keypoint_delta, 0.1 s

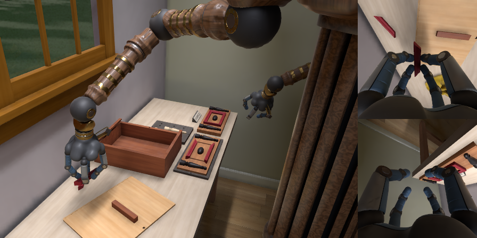R 465 724 1516, -13 82 56, -81 -41 41, 60, tips 0 -40 179, 40 0 179, 0 40 179, -39 0 179. L -311 703 860, -8 100 4, 98 7 20, 28, tips 0 24 179, 24 0 179, 1 -23 179, -23 1 179. Base. Camera 867, 2 46 89, 100 -5 0

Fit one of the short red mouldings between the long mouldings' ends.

R500500500497498503504502499t500500500i500500500m500500500r499500501 L544499545490499493519502508t500498499i497503499m497503499r504497498 B500500500
